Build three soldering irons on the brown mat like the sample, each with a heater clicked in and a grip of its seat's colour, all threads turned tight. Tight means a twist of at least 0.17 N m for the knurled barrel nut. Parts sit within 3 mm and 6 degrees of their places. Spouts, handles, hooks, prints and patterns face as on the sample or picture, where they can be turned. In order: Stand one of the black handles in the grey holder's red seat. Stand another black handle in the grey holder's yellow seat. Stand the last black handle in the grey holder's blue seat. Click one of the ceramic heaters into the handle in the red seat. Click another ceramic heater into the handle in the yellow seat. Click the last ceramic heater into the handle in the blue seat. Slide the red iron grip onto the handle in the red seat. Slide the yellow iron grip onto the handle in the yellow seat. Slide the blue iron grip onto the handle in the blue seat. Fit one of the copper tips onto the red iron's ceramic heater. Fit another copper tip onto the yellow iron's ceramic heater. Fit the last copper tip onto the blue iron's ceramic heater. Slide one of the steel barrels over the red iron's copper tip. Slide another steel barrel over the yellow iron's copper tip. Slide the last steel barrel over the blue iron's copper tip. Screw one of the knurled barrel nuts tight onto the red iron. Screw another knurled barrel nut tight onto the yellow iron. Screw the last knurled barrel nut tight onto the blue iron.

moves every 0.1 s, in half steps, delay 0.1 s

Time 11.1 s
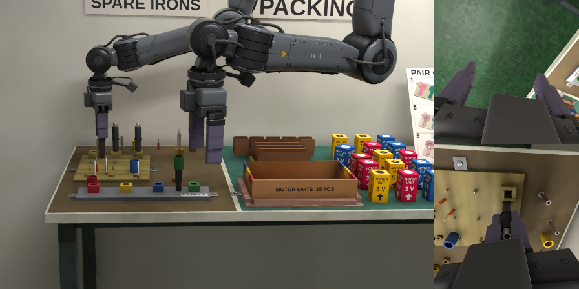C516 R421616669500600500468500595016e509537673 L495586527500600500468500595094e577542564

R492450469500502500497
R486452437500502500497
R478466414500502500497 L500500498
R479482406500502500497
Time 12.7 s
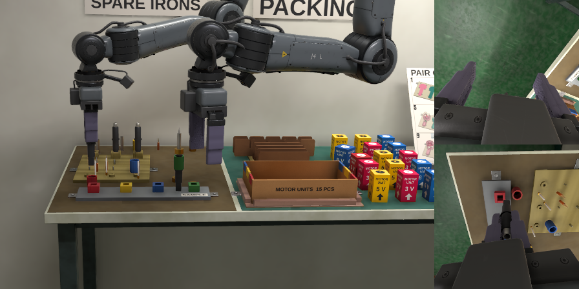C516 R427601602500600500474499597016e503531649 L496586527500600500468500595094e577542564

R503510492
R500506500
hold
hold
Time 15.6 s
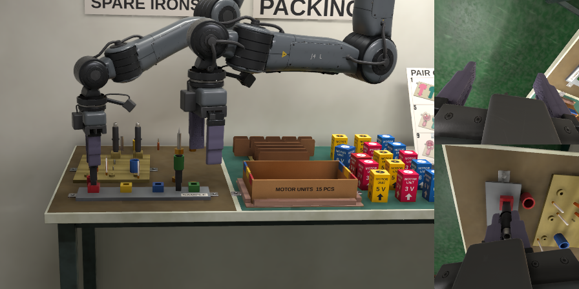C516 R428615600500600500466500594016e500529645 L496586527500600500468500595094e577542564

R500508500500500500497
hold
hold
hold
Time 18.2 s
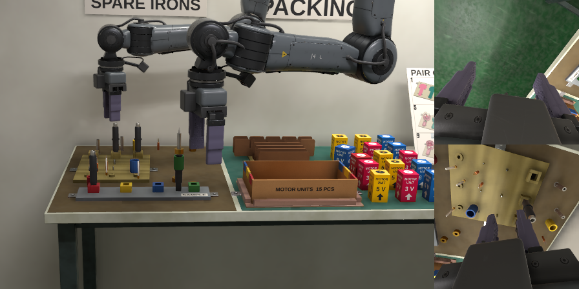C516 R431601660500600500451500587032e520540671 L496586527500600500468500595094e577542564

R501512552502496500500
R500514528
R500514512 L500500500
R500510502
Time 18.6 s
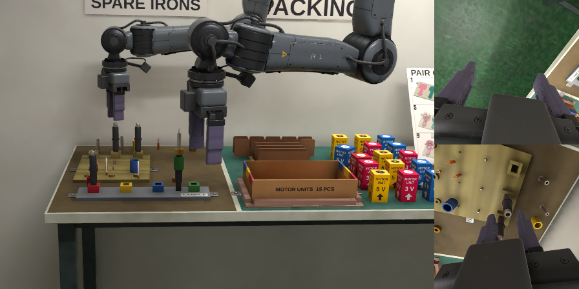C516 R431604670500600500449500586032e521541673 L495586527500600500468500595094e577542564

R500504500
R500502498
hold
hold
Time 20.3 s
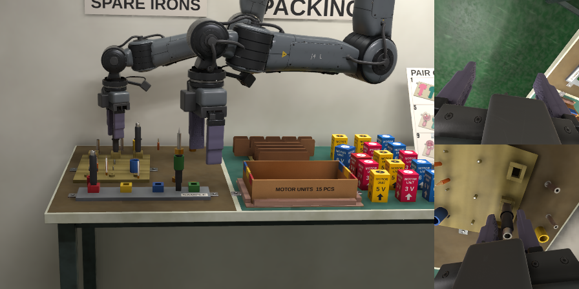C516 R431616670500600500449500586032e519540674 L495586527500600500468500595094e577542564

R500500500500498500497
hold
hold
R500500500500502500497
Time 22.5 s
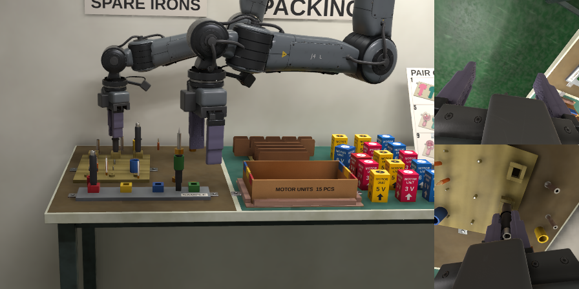C516 R431616670500600500448500585016e519540674 L495586527500600500468500595094e577542564

R501460496500500500497
R508452469500500500497
R516454437500500500497
R521468414500500500497
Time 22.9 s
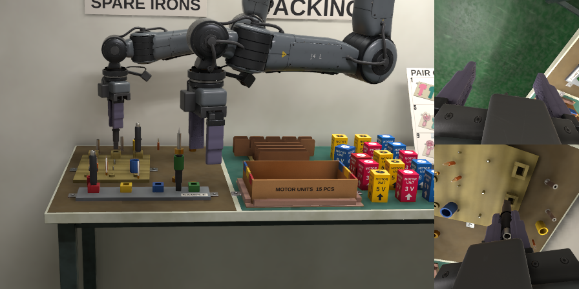C516 R432607666500600500448500585016e521540673 L495586528500600500468500595094e577542564

R522482408500500498497
R524488406500500498497
R523490404500500500497
R523492404498500500497
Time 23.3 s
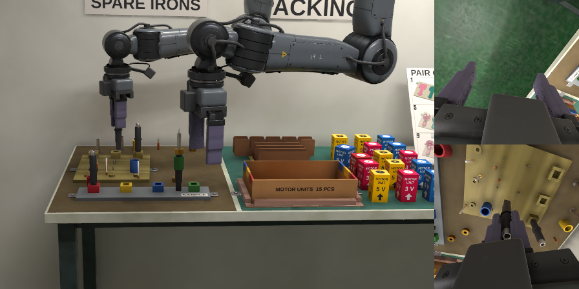C516 R437603645500600501448500586016e524541670 L495586527500600500468500595094e577542564

R524492406498500500497
R524492406500500500497
R524492406500500500497
R521494404500500500497
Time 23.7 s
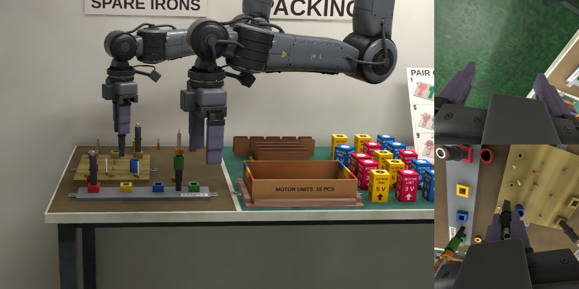C516 R442602624500600500448500586016e523541667 L496586527500600500468500595094e577542564

R522496408500500500497
R520500421498500500497
R516504439498500498497
R509508462500500500497
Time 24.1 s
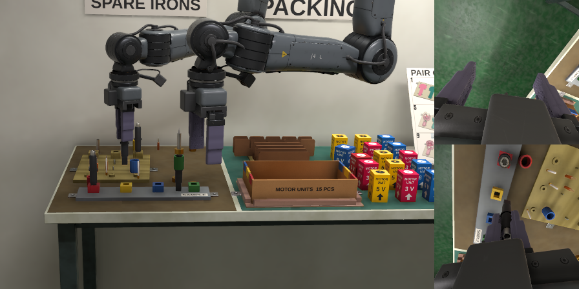C516 R447601606500600500448500586016e519539661 L495586527500600500468500595094e577542564

R503510479500500500497
R503510492500498500497
R502506498500500500497
R500502500498500500497
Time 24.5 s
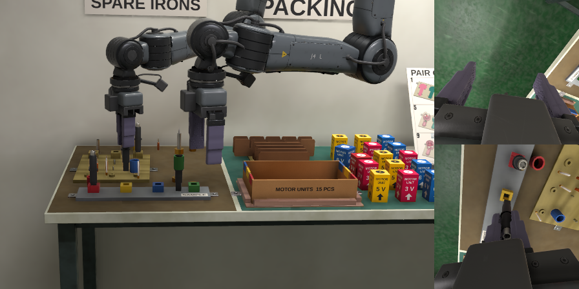C516 R448603601500600500448500585016e518538658 L495586527500600500468500595094e577542564

R498500500498500500497
R500500500500500500497
hold
R500502500500500500497
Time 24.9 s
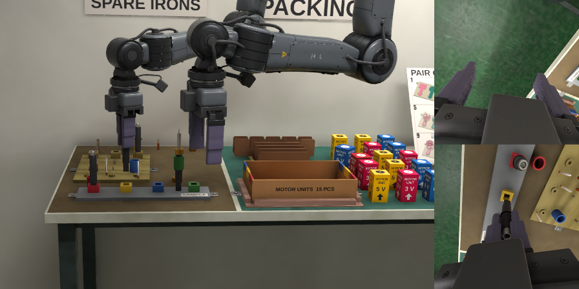C516 R448603601500600500448500586016e518538658 L495586527500600500468500595094e577542564

R498514502500500500497
R500528502500500500497
R500530500500500500497
R500526500500500500497
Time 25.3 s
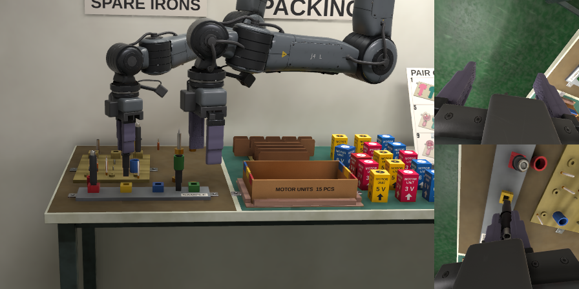C516 R448607602500600500448500586016e518538657 L495586527500600500468500595094e577542564

R500524500500500500497
R502524500500500500497
R502524500500500500497
R500522500500500500497
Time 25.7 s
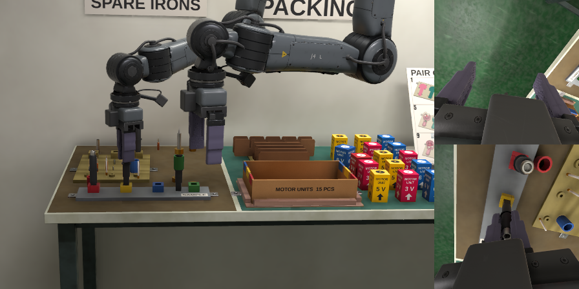C516 R448612602500600500448500586016e517538656 L495586527500600500468500595094e577542564

R500518500
R500512500
hold
R500502500
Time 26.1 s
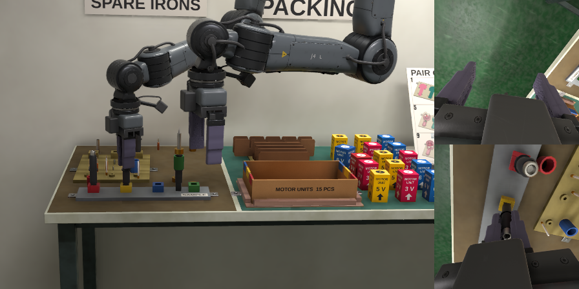C516 R448616602500600500448500586016e517538655 L495586527500600500468500595094e577542564

hold
hold
R500502500500500500516
hold
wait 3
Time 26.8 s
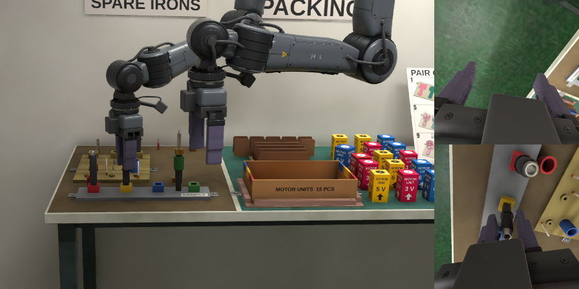C516 R448617602501600500448500586032e516538655 L496586527500600500468500595094e577542564

hold
R500488500
R500466500
R499446510
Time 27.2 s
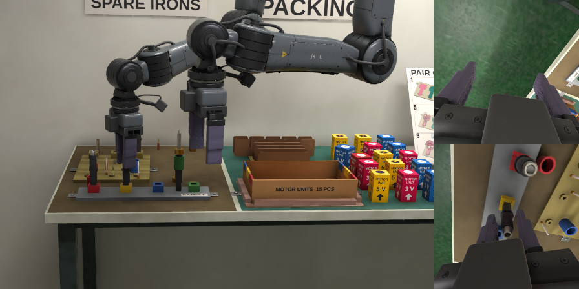C516 R448614602500600500448500586032e517538656 L496586527500600500468500595094e577542564

R500434530
R500442559
R499466585
R497486599
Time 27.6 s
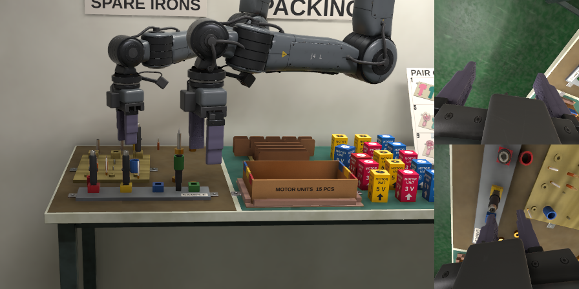C516 R448602610500600500448500586032e520540661 L495586527500600500468500595094e577542564

R498496603
R498498603
R498500603
R498500603
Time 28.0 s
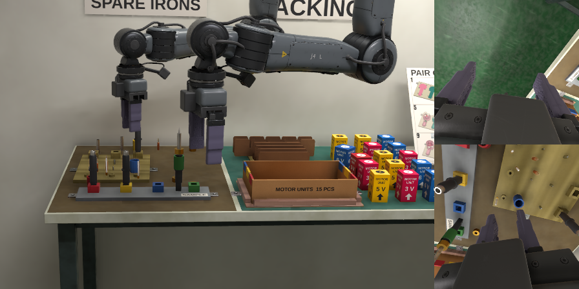C516 R447601630500600500448500586032e529541670 L495586527500600500468500595094e577542564

R498500603
R500500603
R500502603
R498506593
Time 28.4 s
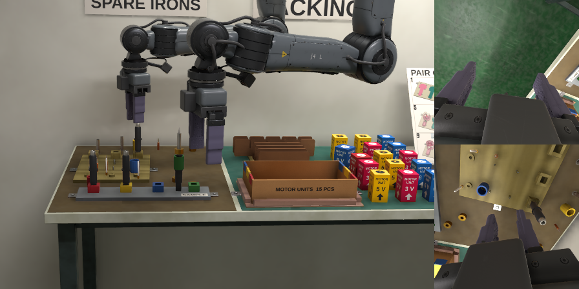C516 R447601656500600500448501586032e535542673 L495586527500600500468500595094e577542564

R498508575
R499512551
R500514528
R500514512
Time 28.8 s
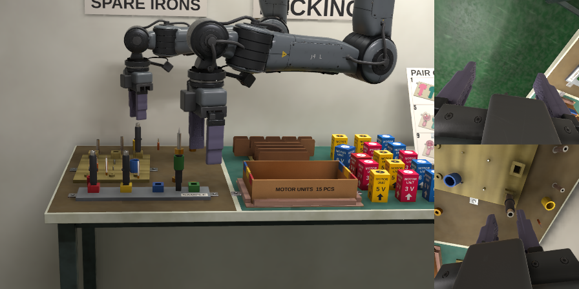C516 R447603671500600500448500586032e537542673 L495586527500600500468500595094e577542564

R499510504
hold
hold
hold
R500512500
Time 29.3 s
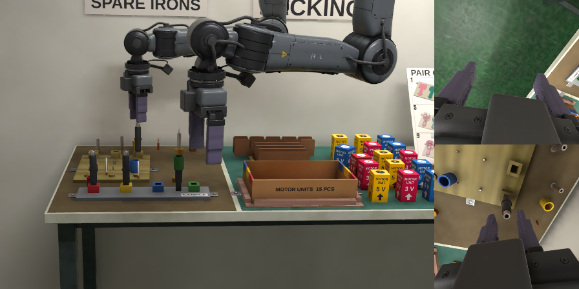C516 R446604672500600500448500586032e537542673 L495586527500600500468500595094e577542564

R500524500
R500530500
R500532500
R500532500
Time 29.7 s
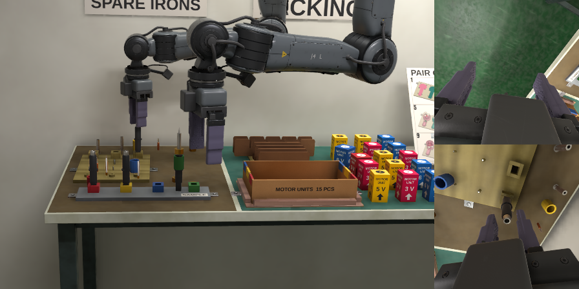C516 R446609672500600500448500586032e536542674 L495586527500600500468500595094e577542564

R498530500
R498524500
R500516500
hold
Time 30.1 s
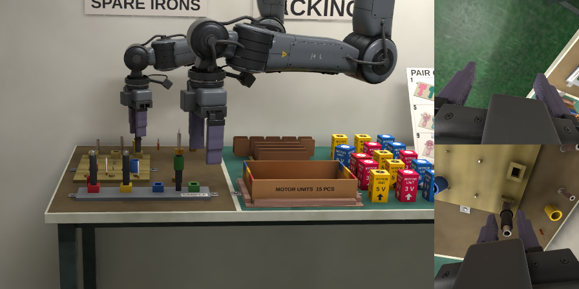C516 R446615672501600500448500586032e535542674 L495586527500600500468500595094e577542564

R500502500
R500500500500500502497
R500500500500500500497
hold
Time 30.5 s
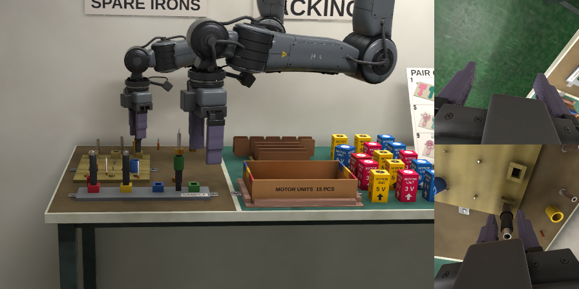C516 R446616672500600500448500586032e535542675 L495586527500600500468500595094e577542564

R498500500500500500500
R500500500500500500497
hold
R500500500500500500497
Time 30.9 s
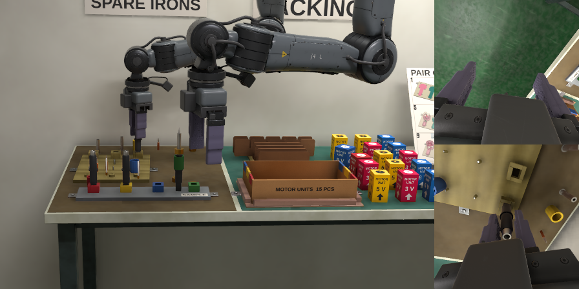C516 R446616672500600500448500586026e535542674 L495586527500600500468500595094e577542564

hold
R500498500500500500497
hold
R500500500500500500497
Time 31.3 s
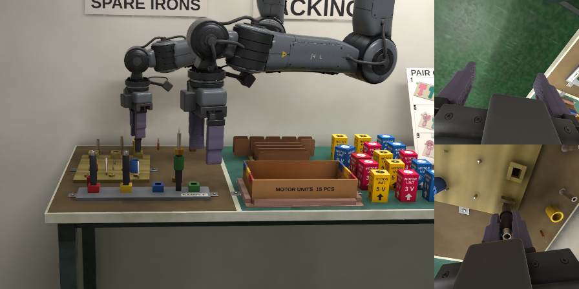C516 R446616672500600500448500586020e535542674 L495586527500600500468500595094e577542564

hold
R500500500500500500497
hold
R500500500500500500497
R500500500500500500497
R500500500500500500497
R500500500500500500497
R500500500500500500497
R500496500500500500497
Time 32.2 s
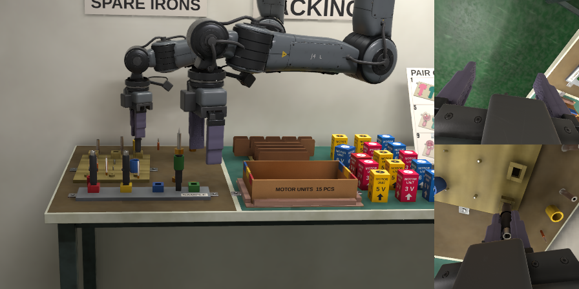C516 R446616672500600500448500586016e535542674 L495586527500600500468500595094e577542564

R500478500500500500497
R501460494500500500497
R510452468500500500497
R518454439500500500497
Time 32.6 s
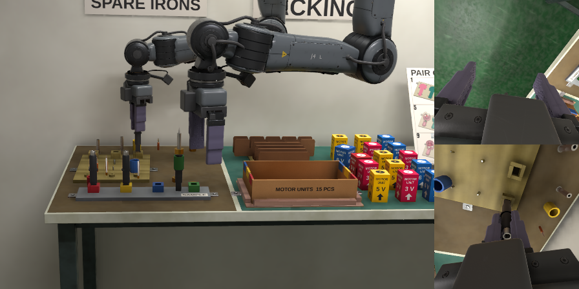C516 R447610670500600500448500586016e536542674 L495586527500600500468500595094e577542564

R525468418500500500497
R528482409
R530490407
R528490405
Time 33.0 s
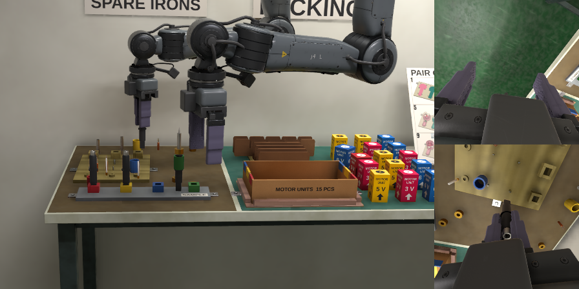C516 R452604652500600501448499586016e540542675 L495586527500600500468500595094e577542564

R527492403
R528492405500500500497
R528492407500500500497
R528492405
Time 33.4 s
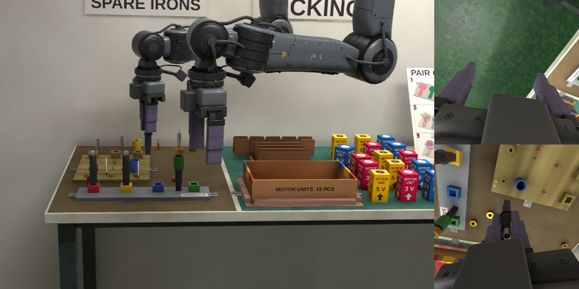C516 R459602631500600501448499586016e538542675 L495586527500600500468500595094e577542564

R527494403498500498497
R528496407498500498497
R524500422500500500497
R518504441500500500497
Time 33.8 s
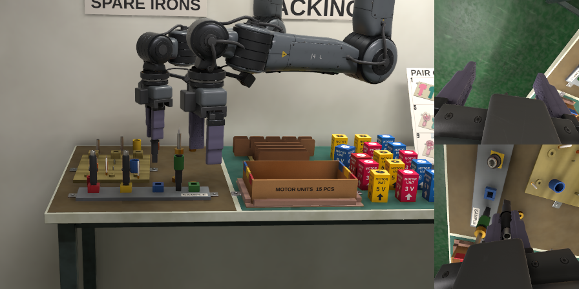C516 R465601611500600500448500586016e533542671 L495586527500600500468500595094e577542564

R511508462
R505510479498500500497
R503510492
R502506498
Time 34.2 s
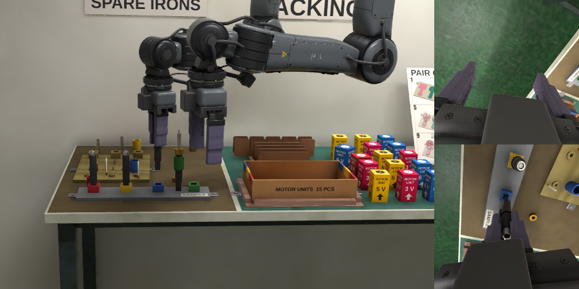C516 R467603603500600500448500586016e530541668 L495586527500600500468500595094e577542564

R500502500500500500497
R500500500500500500497
R500500500500500500497
R500500500500500500497
R500502500500500500497
R500514502500500500497
R500528502500500500497
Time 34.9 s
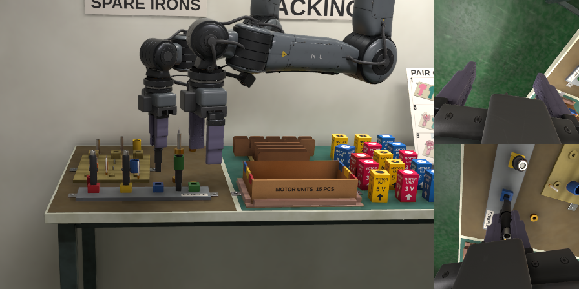C516 R467604603500600500449500586016e530541667 L495586527500600500468500595094e577542564

R500530500
R500526500
R500524500
R500524500500500500497
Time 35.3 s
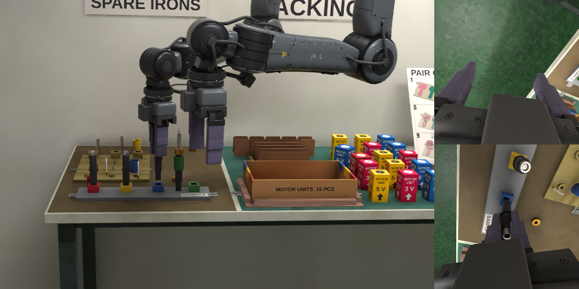C516 R467609603500600500449500586016e530541666 L495586527500600500468500595094e577542564

R500522500500500500497
R500522500500500500497
R500518500500500500497
R500512500500500500497
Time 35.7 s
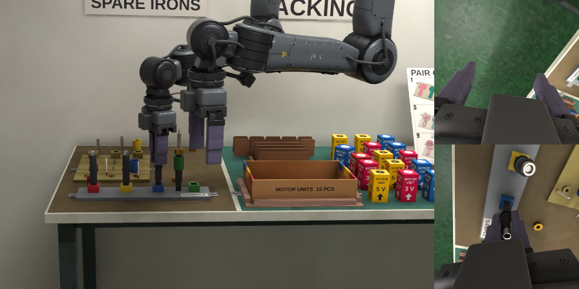C516 R467614603500600500449500586016e530541665 L495586527500600500468500595094e577542564

hold
hold
R500502500500500500516
hold
hold
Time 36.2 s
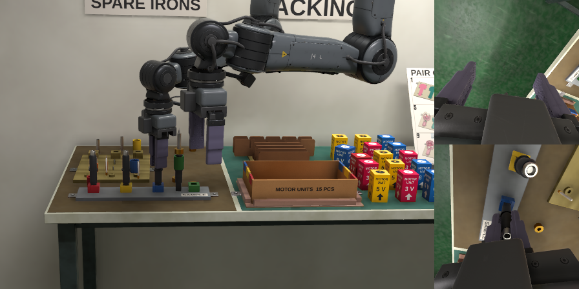C516 R467616603500600500448500586016e530541665 L495586527500600500468500595094e577542564

hold
hold
hold
R500496500
R500478500
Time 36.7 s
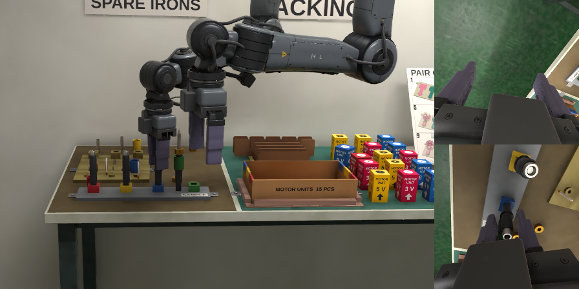C516 R467616603500600500448500586032e530541665 L495586527500600500468500595094e577542564

R498460502500500500497
R490442513
R479438527
R464464549
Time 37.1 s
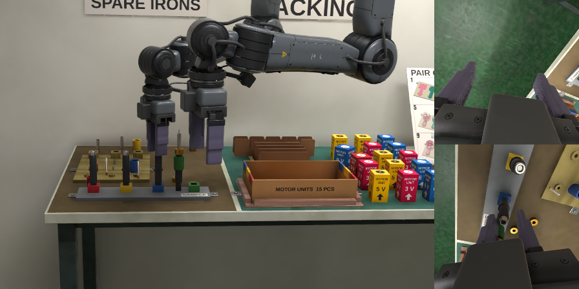C516 R465606605500600500448500586029e530541667 L496586527500600500468500595094e577542564

R450498565500500500497
R447524572
R450538565500500500497
R464546547
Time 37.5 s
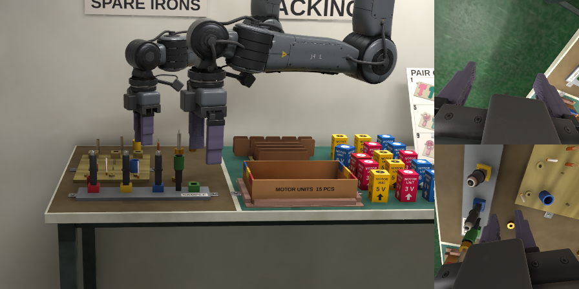C516 R455607619500600500448500586023e530542669 L495586527500600500468500595094e577542564

R479546527500500502497
R492538513
R497526504
R498514500
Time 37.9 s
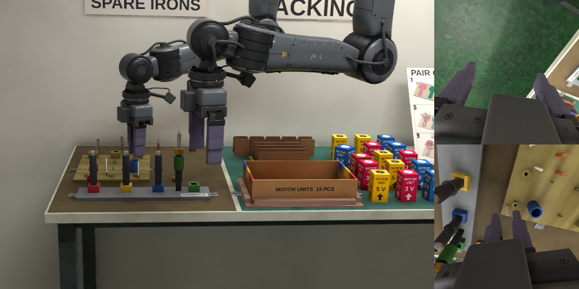C516 R451616625500600500448500586020e528541668 L496586527500600500468500595094e577542564

R500506498
hold
R500500500
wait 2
R500512500
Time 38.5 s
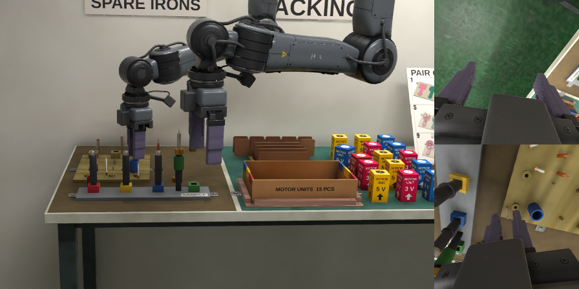C516 R451617625500600500448500586020e528541668 L495586527500600500468500595094e577542564

R500524500
R500530500
R500530500
R500524502
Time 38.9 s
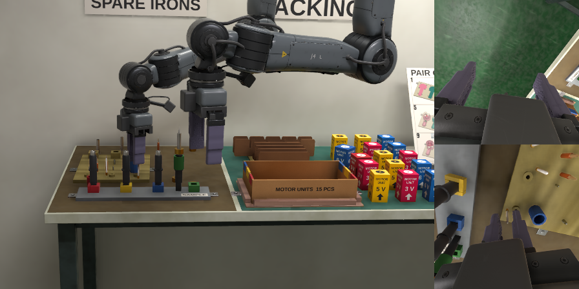C516 R451622625500600500448500586020e527541668 L495586527500600500468500595094e577542564

R500514500
R500506500
hold
hold
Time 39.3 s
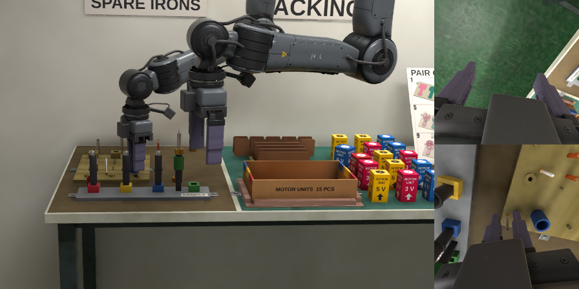C516 R451625625500600500448500586020e526541667 L495586527500600500468500595094e577542564

R500500500500500500480
hold
hold
hold
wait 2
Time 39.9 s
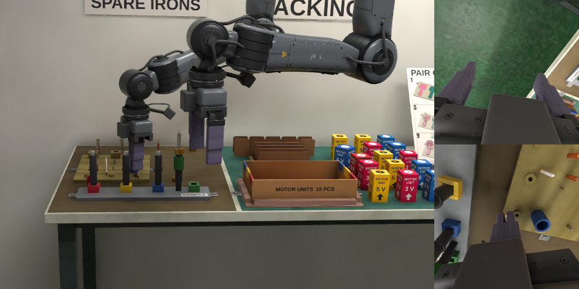C516 R451625625500600500448500586003e526541667 L495586527500600500468500595094e577542564

hold
hold
R498478498
R493454493
R477438477
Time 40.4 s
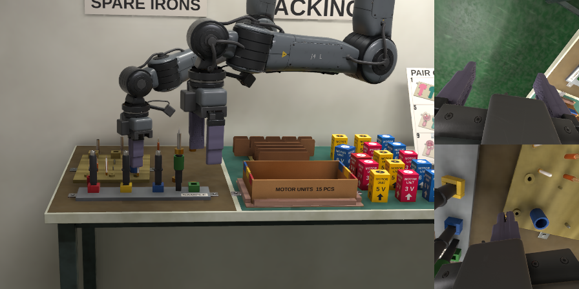C516 R451622624499600500448500586002e526541667 L496586527500600500468500595094e577542564

R460430457
R448428442
R443434439
R443438437
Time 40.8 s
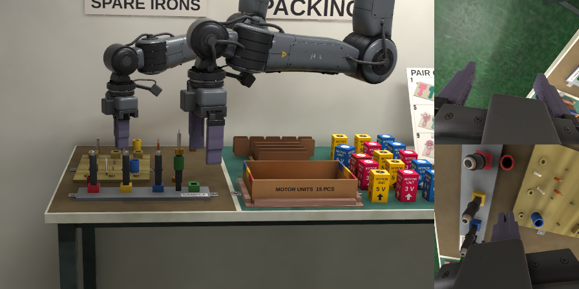C516 R443609616499600500449500586002e520540663 L495586527500600500468500595094e577542564

R445440439
R452450446
R462466457
R474484471
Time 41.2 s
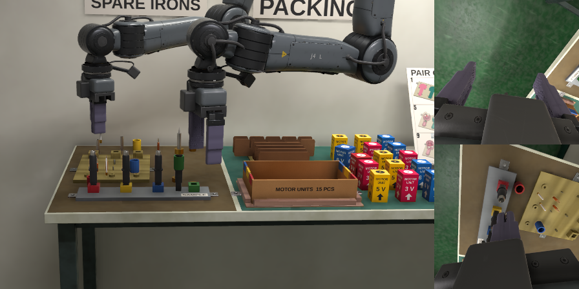C516 R430595602500600500448500586002e507534653 L495586527500600500468500595094e577542564

R486498484
R493506495
R498506498
R500504500
